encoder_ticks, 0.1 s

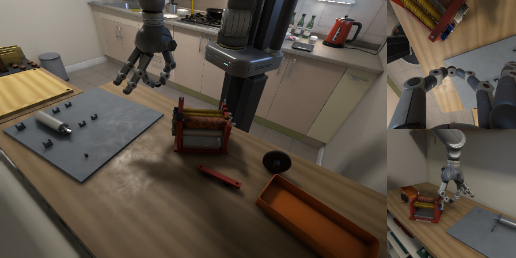R joints -55 21 -47 115 4 61 -24, 510 124 188, 0 0 -100, 100 9 0, 17, tips 0 -20 175, 30 121 160, 0 20 178, -30 126 155. Torso joints 792. Base. Camera 745 682 480, -45 -62 -65, -84 54 7
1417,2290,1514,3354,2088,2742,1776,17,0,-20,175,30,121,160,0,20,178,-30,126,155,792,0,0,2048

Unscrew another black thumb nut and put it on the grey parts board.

1404,2338,1465,3344,2141,2747,1986,2,0,6,162,30,126,155,0,-22,154,-30,127,155,792,0,0,2048
